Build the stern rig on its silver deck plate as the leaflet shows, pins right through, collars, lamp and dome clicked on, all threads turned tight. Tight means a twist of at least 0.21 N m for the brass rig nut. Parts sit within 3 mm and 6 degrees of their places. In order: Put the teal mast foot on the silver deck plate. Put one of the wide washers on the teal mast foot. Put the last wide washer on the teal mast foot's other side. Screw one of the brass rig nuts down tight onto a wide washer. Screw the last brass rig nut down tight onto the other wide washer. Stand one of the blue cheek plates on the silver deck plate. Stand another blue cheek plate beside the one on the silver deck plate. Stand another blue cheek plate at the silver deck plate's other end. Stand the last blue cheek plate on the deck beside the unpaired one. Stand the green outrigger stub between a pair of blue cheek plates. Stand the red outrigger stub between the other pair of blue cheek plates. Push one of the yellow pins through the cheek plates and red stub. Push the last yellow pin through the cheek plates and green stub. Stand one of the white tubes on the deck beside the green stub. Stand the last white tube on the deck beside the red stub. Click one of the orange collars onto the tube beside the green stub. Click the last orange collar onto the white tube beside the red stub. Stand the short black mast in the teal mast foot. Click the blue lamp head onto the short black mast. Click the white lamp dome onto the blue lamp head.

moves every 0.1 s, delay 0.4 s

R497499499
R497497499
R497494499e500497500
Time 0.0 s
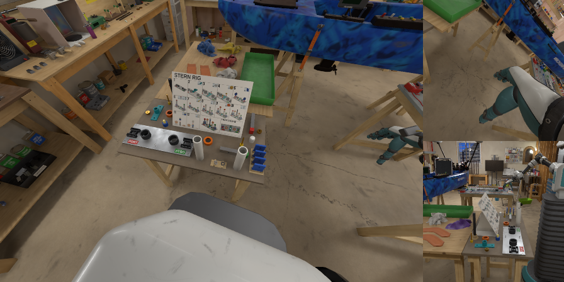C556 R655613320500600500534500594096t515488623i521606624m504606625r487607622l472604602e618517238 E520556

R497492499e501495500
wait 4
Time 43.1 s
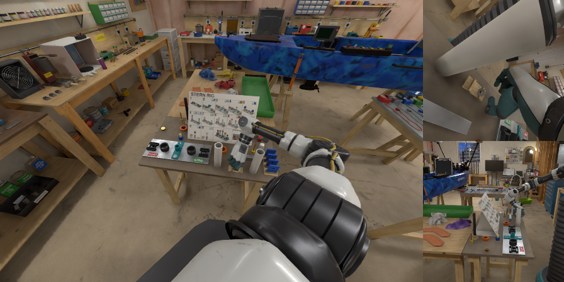C547 R528657356462592506483500401016t517525606i517569608m506543574r490540566l478539559e584586313 E459547

R499515498507494500500
R499519498508493500500
R499517499506495500500
R499514499
R499511499
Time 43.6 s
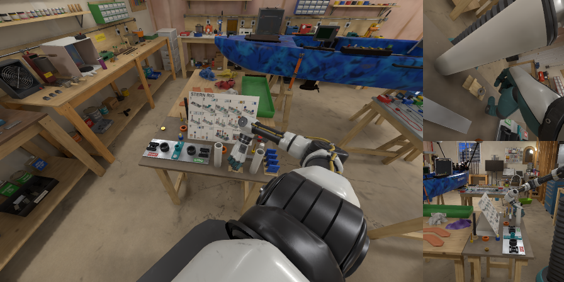C547 R528659356462592507484501401016t517525606i517569608m506543574r490540566l478539559e584588313 E459547

R499506499
hold
hold
R499500500t500505500i500496501
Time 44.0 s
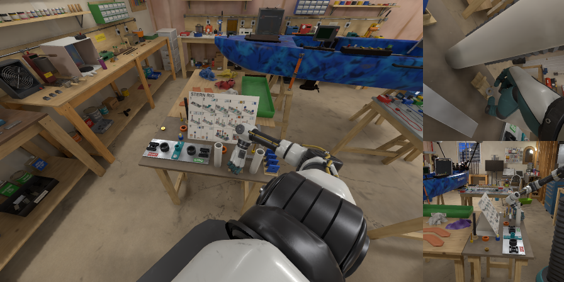C547 R528666356461591512491509401016t517525606i517569608m506543574r490540566l478539559e582594310 E459547

hold
hold
Rt500502500i500496501
Ri500496500
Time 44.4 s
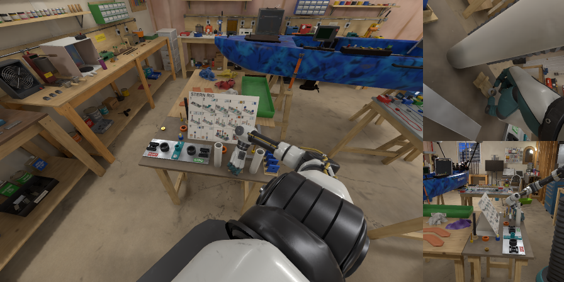C547 R528668356461591512491509401015t517525606i517568607m506543574r490540566l478539559e581596309 E459547

Rt500502500i500495500
Rt500502500i500496501
Rt500503500i500496501
Rt500500499i500499500
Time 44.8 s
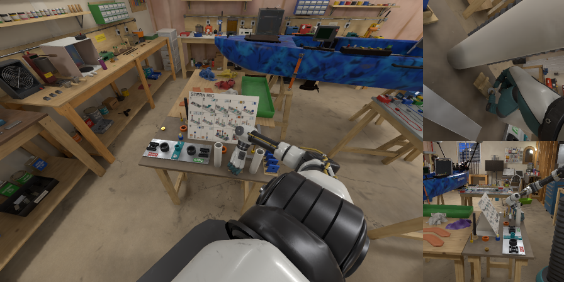C547 R528668356461591512491509401008t517530606i518564607m506543574r490540566l478539559e581596310 E459547

Rt501503498i501497498m500500497r500500498l501500498
Rr500500497
Rt500504498i500496499m500500497l501501497
Rm500500497r500500497
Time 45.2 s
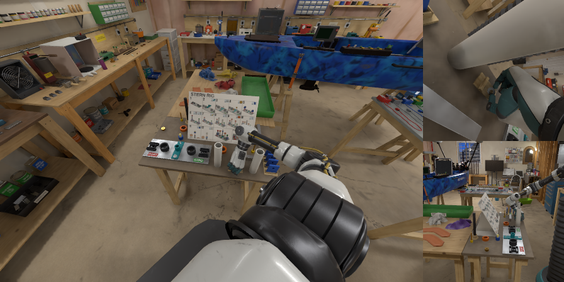C547 R528668356461591512491509401006t517531607i518562608m506543574r490540566l478539559e581596310 E459547

Rm500500497r500500497l500500498
Ri501496499m500500497l500500498
Rm500500497r500500497l500500498
R498496501
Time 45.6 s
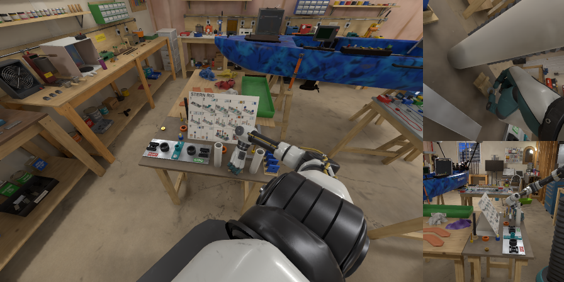C547 R528668356461591512491509401006t518531606i518562607m507543571r490540563l479540557e581596309 E459547

R498488504500502500500m500500497r500501498l500501498
R499483510500507499500t500503499m500501498
R500481519499513498500t500501500i500497499m500501500r500502499
R499481527497520497500r500501501l501500501
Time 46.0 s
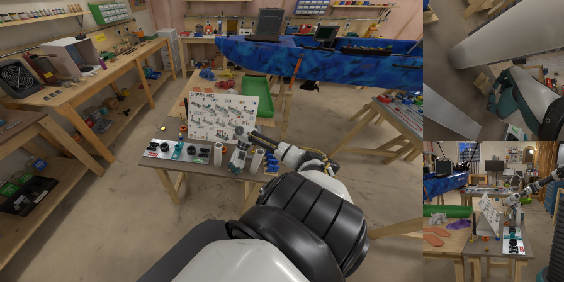C547 R528668356461591512491509401006t518531606i518562607m507543567r490540560l479540554e581596309 E459547

R498480534496525497500t500502499m500500502
R495480537495529497500
R492480536494530498500
R487482533492530498500
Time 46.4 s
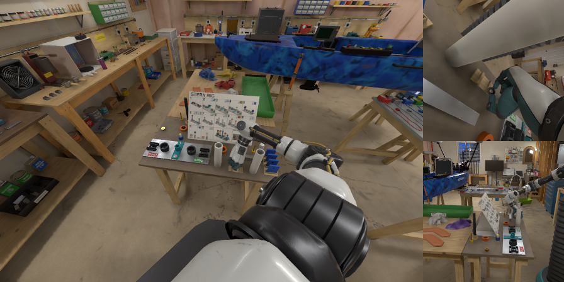C547 R528662362465592516479509403007t517531607i518562608m507544565r490542558l478541553e582591312 E459547

R483485530491531498500
R477489526491531498500
R472492522490530497500
R465495519489529497500m500500501r500499501l500500501
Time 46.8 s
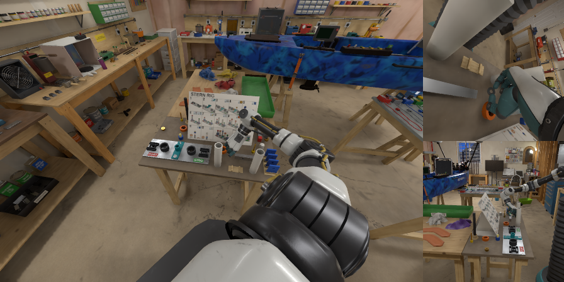C547 R526655376475595520443502418007t517531607i518561608m507544567r490542559l479541554e578591316 E459547

R459498516489529497500
R455501514489529498500t501504498i501496498m500500499r500500499l500500499
R450503512489530498500t500504498i501495498
R448504510489530498500m500500498
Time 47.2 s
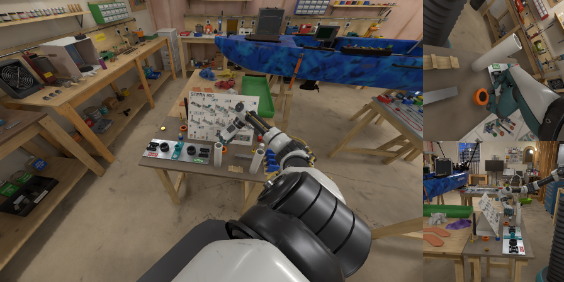C547 R517651387486598514414495449007t517531607i518561608m507544567r490542559l479541554e569595320 E459547

R446504509489530499500m500500498r500501498
R447504508490530500500l500501499
R447504507490530501500
R449504507490530502500
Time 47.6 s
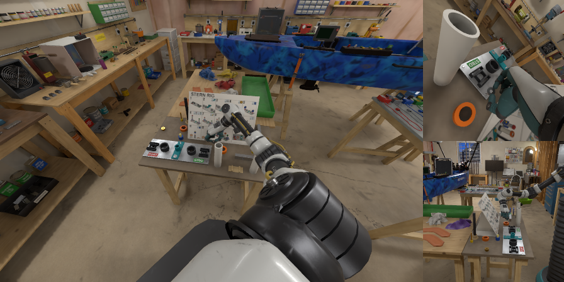C547 R499652392492600501401493489007t518531607i518561608m507544566r490542559l479541553e554603322 E459547

R450504507490530503500
R453505506490529504500
R457506505490528505500
R464506505491525505500
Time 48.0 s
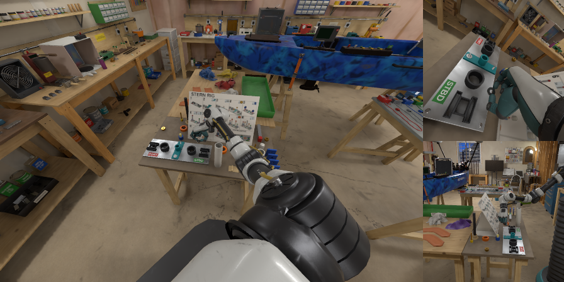C547 R478655396490599489405494531007t517531607i518561608m507544565r490542557l478541552e536609321 E459547

R470505504492521505500
R479505503494516504500
R486505501495512503500i501496498
R492503500497507501500t500502499m500500501r500500501l501499501
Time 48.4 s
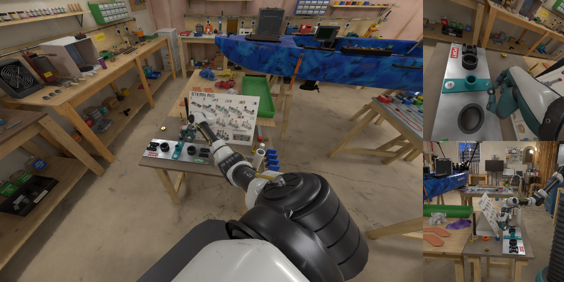C547 R459657399478596480425497566007t517531607i518561608m507544565r490542557l478541552e520610319 E459547

R497500499m500500502r500499502
R499499498501501500500l501499502
Ri500497498m500500502
hold
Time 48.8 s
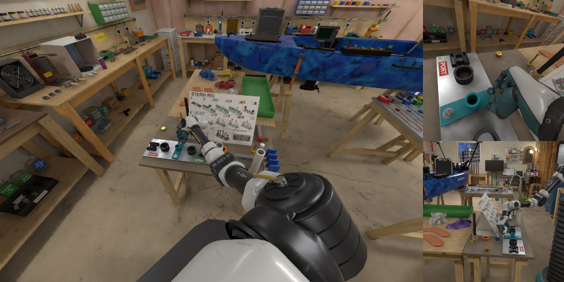C547 R451660400469592477441500580007t517531607i518561608m507544565r490542557l478541552e512610318 E459547

hold
hold
hold
R501498499
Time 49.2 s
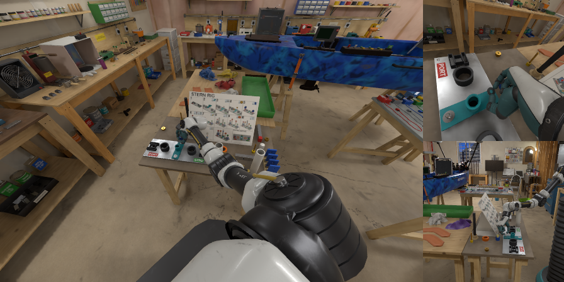C547 R450660400469592478442500581007t517531607i518561608m507544567r490541559l479540554e511610318 E459547

hold
R501497499
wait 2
R500498498
hold
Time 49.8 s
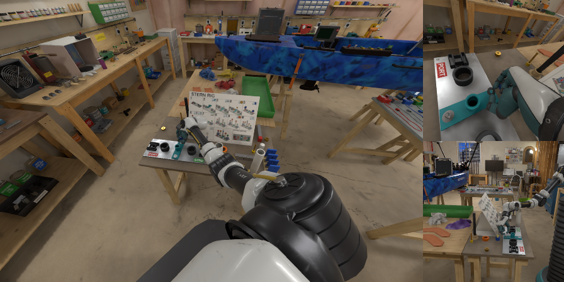C547 R450660400469592478442500581007t517531607i518561608m507544567r490541559l479540554e511610318 E459547

R501499498500500499500
R501499499502500497500
R501500499503500494500
R501500499504500493500
R501500499504500494500
R501501499503500494500
R501500499502500496500
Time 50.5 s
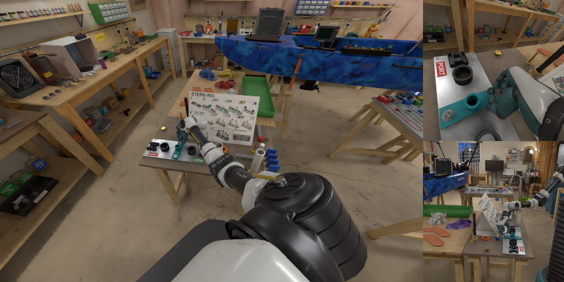C547 R451660400470593479442500581007t517531607i518561608m507544567r490541559l479540554e511610317 E459547

hold
R501498499501500499500
hold
hold
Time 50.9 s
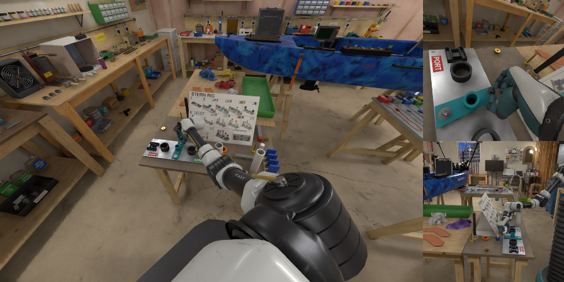C547 R452662401479596483442501581007t517531607i518561608m507544567r490541559l479540554e509610316 E459547

hold
R499499499501500498500
R499501499502500496500
R499503499
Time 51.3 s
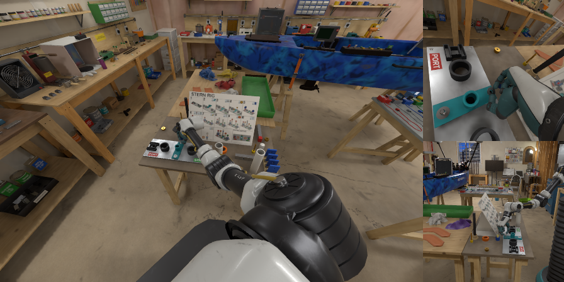C547 R452662401481597484442502581007t517531607i518561608m507544567r490541559l479540554e508610316 E459547

R500505498
R500506498
R500508498
hold
hold
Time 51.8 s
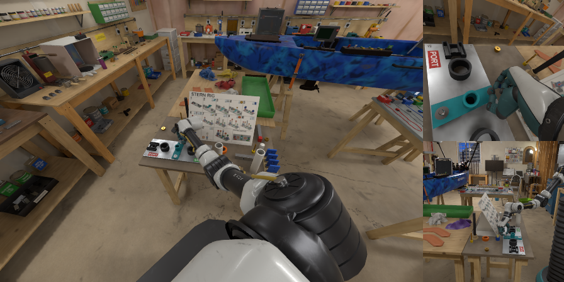C547 R452663401484598486442502581007t517531607i518561608m507544567r490541559l479540554e507610316 E459547

hold
hold
hold
Rt500501499i500498499
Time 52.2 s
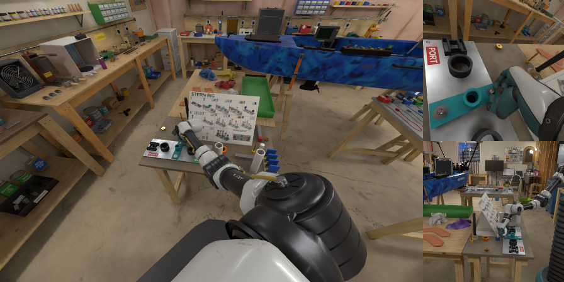C547 R452666401484598486442502581007t517531607i518561608m507544567r490541559l479540554e506610316 E459547

Rt500500501i500499500
Rt500498500i500502500
Rt500495501i500505500
R500499499t499493501i499507500m500500502r500500502l500500501
Rt499494500m500499504l500499502
Rm500499505l500498503
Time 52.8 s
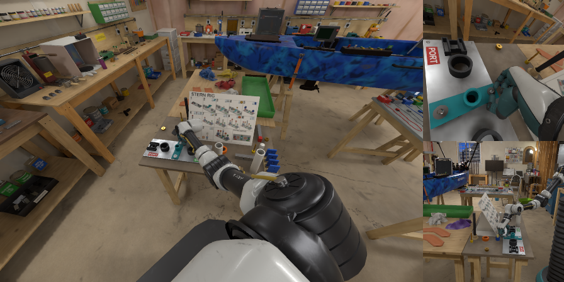C547 R452666401484598486442502581007t517531607i518562608m507544567r490541559l479540554e506610316 E459547

Rt500497499m500500504r500500502
R501494499m500500503l500500502
R502485500t500499500r499500502l500500502
R502476500t500501500r499500502
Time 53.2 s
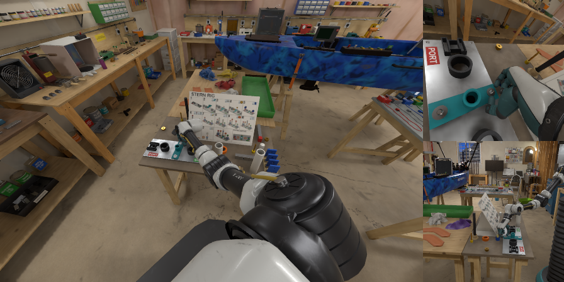C547 R452666401484598486442502581015t517526607i517568608m507544569r490541561l479540555e506610316 E459547

R501470500t500502500l500500502
R501472499t500502500r500500502
R500476499
R500485499r500499501
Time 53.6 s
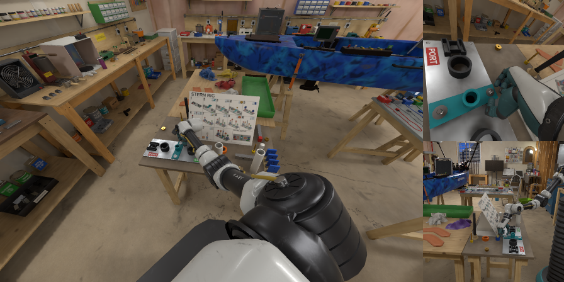C547 R452664401484598486442503581018t517523606i517568608m507543574r490541563l479539558e507610316 E459547

R500491499
hold
hold
hold
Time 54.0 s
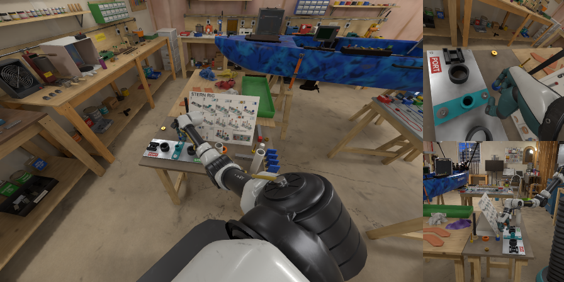C547 R452654401484598486442502582016t517525606i517568608m507543574r490541565l478539560e508610316 E459547

Rt500499501i500501502m500500501
Rt501494509i500509511m499501512
Rt500481517i501523517m498511533
Rt500469516i504531514m499540547
Rt501469508i506524506m501560538
Rt498481501i506511500m502548519
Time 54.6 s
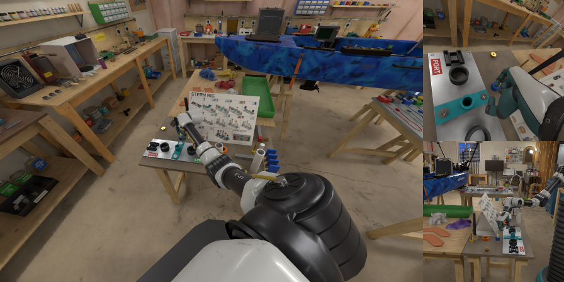C547 R453652402484598486442502581016t517525606i517569608m507543574r490540566l478539560e508610316 E459547

Rt498491498i504505498m501529502
Ri502503499m500510499
Rm500505499
R505496500500502500500t499511501i500485501m500488500
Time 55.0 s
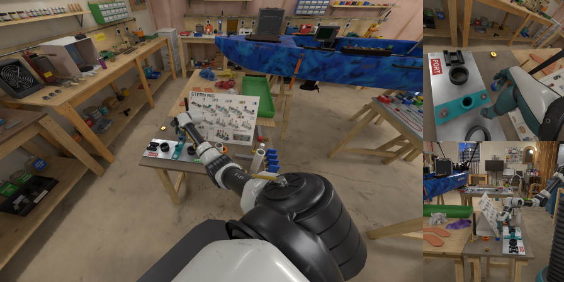C547 R453652402484598486442502581078t517496625i520601626m505577623r490540566l478539560e508610316 E459547

R514491502501506499500t499516501m500488500
R527487504500511499500t500515501m500488500
R539486504500515498500t500512500i500490500m500488500
R551488503498518497500t500514500i500488500m500488500
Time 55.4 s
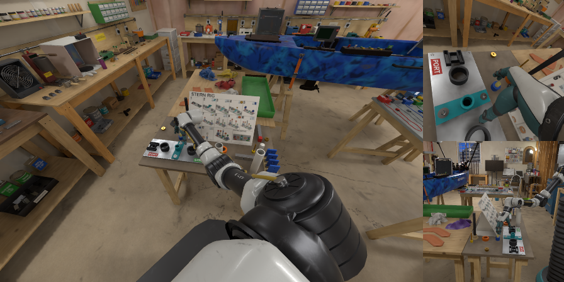C547 R453652402484598486442502581096t516488623i524606624m506606625r490540566l478539560e508610316 E459547

R559489500497519495500t500514500i500488500m500488500
R564489496497520494500t500501500i500499500m500496500
R565490493497520493500t500504500i500499500m500497500r500500499l501500499
R565491490496519492500i500497500m500495500r500500501l501500500
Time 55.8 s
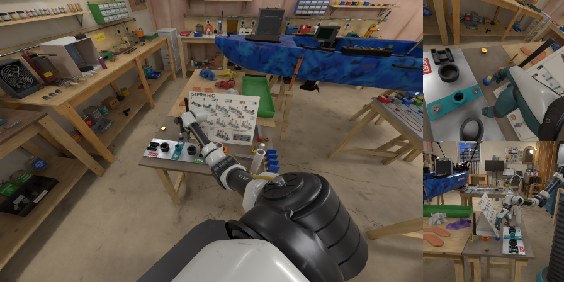C547 R463649403484598488454503589070t515504624i524588626m506591625r490540566l478539560e515613316 E459547

R564491489496519491500t500504500
R564491487496519490500t500501500i500499500m500499500r500500501
R565491486496518489500t500506499i500497499m500497499r500500499l500501499
R564492485496517488500t500499500i500499500m500499500r501500500l500501500
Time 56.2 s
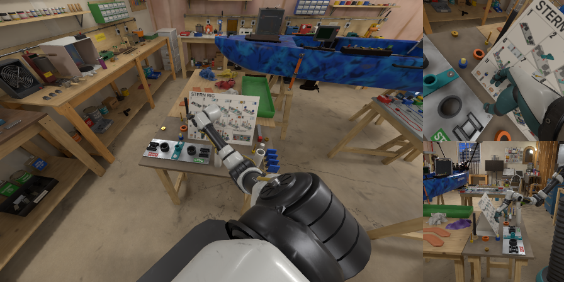C547 R488645403488599488481509598052t515513625i524580626m506581625r490540565l478539560e533616314 E459547

R563492485497517488500t500503500i500497500m500497500r500500499l500500499
R563493487498518487500t500499500i500501500m500500501r500500501l500500501
R564493490498518487500
R565496494498517488500t500499500i500501500m500501500
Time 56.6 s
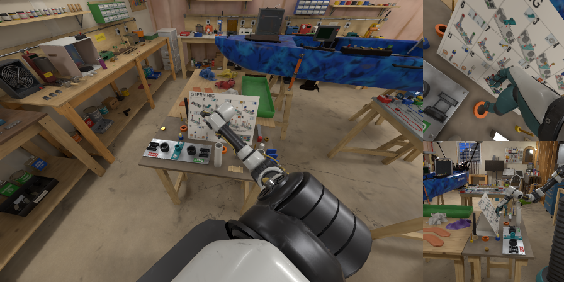C547 R514642398498599485508515599044t515518624i524576625m506577625r490540566l479539560e553612313 E459547

R564499501500516490500
R563504509502515494500
R561509517505513498500
R559514523508511502500
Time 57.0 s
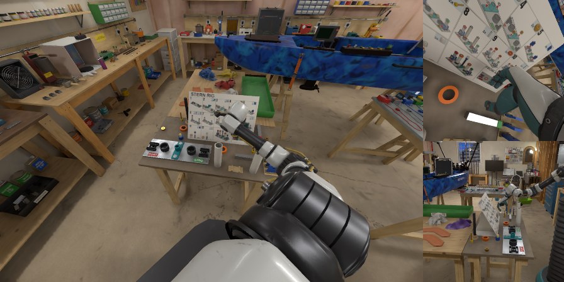C547 R541640393510598481535514593041t515519624i524575625m506575626r490540566l478539560e572601313 E459547

R554517527510509506500
R547518526511506508500
R539519522512504508500
R527518514510502506500
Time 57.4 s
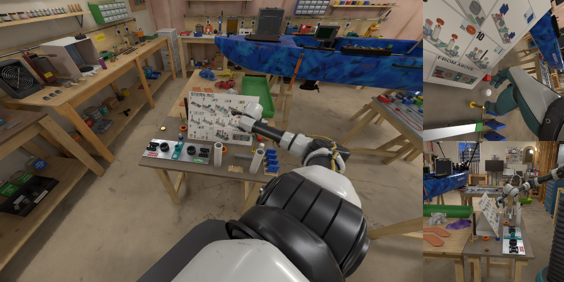C547 R567642397515597481555508583042t515518624i524575625m506576625r490540567l478539560e586584314 E459547

R515516508507500504500
R506512503
R501505500502500500500
hold
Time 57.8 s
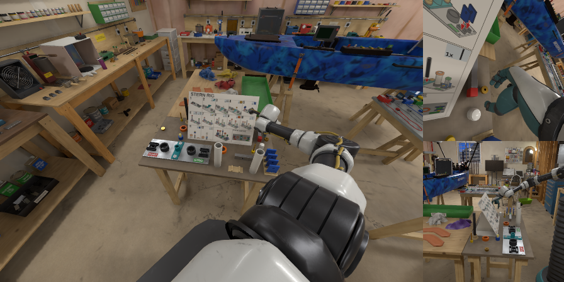C547 R586650408504600493562503578042t515518624i524575625m506576625r490540567l478539560e587581313 E459547

hold
hold
hold
hold
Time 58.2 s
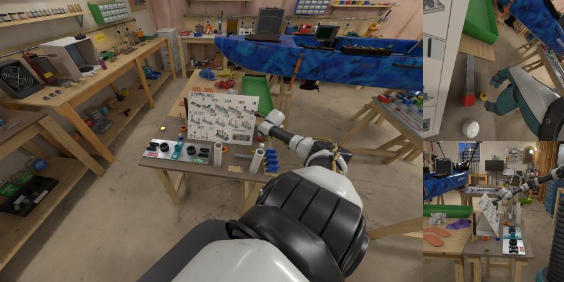C547 R590655411500600499563501578042t515518624i524575625m506576625r490540567l478539560e585586312 E459547

hold
R498498499
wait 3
R499506498
R499514499
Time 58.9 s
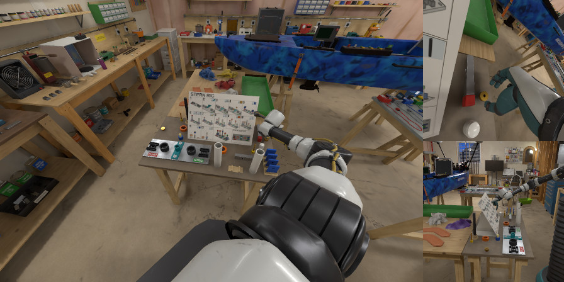C547 R590655411500600500563500578042t515518624i524575625m506576625r490540567l478539560e585587312 E459547

R498518499500500501500
R498515499
R499513498
R499510498
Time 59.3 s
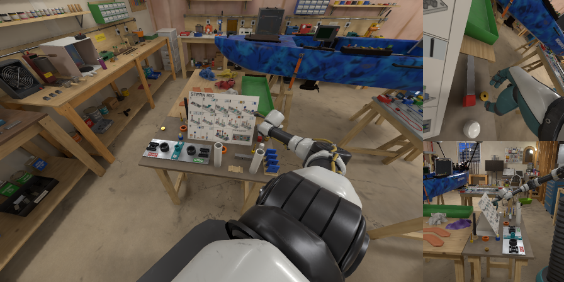C547 R590656411500600500563500578042t515518624i524575625m506576625r490540567l478539560e585588312 E459547

R499505499
hold
hold
Rt500505500i500495500m500495500
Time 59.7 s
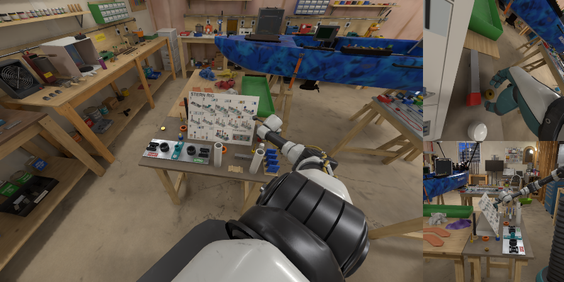C547 R590664410499600500563501578042t515518624i524575625m506576625r490540567l478539560e579595311 E459547

hold
Rt500505500i500495500m500495500
Rt500504500i500495500m500495500
Rt500504500i500495500m500495500
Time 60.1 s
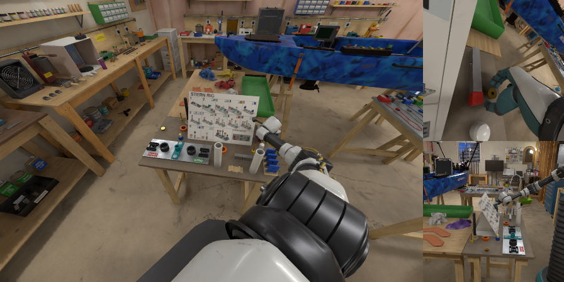C547 R590666411499600500563501578042t515518624i524575625m506576625r490540567l478539560e578597311 E459547

Ri500495500m500495500
Rt500504500i500495500m500495500
Rt500504500i500495500m500495500
Rt500499500i500494500m500494500
